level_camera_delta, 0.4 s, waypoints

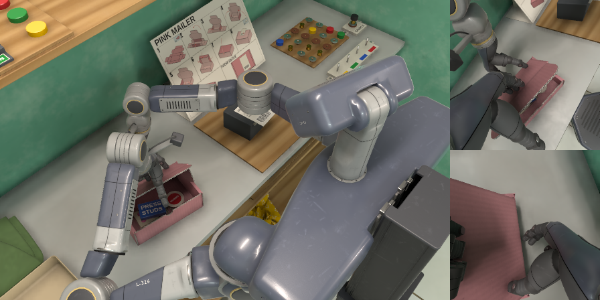R -216 1025 759, 53 82 -20, -84 54 0, 78, tips 15 0 124, 24 93 126, 6 93 125, -10 40 66, -21 39 59. L -165 922 630, 26 94 -24, 27 -30 -92, 96, tips 15 12 123, 21 -106 124, 4 -106 125, -12 -106 122, -28 -104 102. Base. Camera 1117, 0 78 63, 100 1 0

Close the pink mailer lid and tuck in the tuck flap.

R496502498499495502501t501500500i500500500m500500500r500500500l500500500 L494569503514494505500t500500500i500500500m500500500r500500500l499499500 B500500500
